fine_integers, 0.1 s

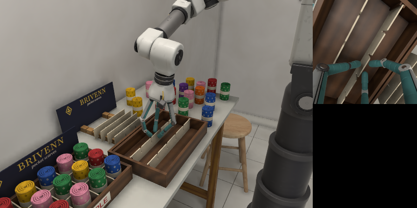R 415 42 51, 17 1 -98, 98 1 17, 21, tips 0 -17 200, 15 8 199, -14 8 200. Base. Camera 28 640 531, 48 -75 -46, -85 -53 -2
41476,4220,5113,21184,21459,1915,2066,0,-1684,19967,1484,813,19918,-1430,810,19951,0,0,0

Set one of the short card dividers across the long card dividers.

44689,4253,7404,21419,21703,1378,2133,0,-1681,19959,1434,821,19970,-1466,820,19961,3,12,0
